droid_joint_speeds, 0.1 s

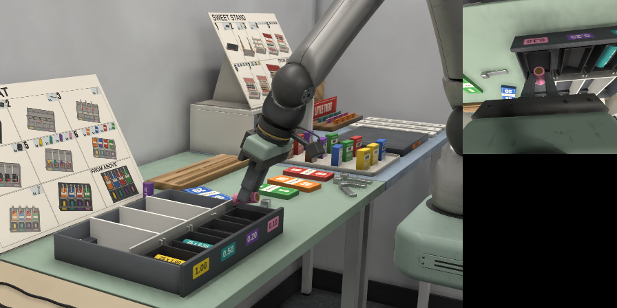R joints -54 16 -7 127 -33 25 76, 387 289 82, 37 1 -93, 0 100 1, 20. Torso joints 449. Base. Camera -153 1290 415, 49 -84 -22, -86 -50 2

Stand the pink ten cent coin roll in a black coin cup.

[-0.13, 0.27, -0.14, 0.05, -0.22, -0.29, 0.29, 1.00, -0.001, 0.000, 0.000, 0.00]
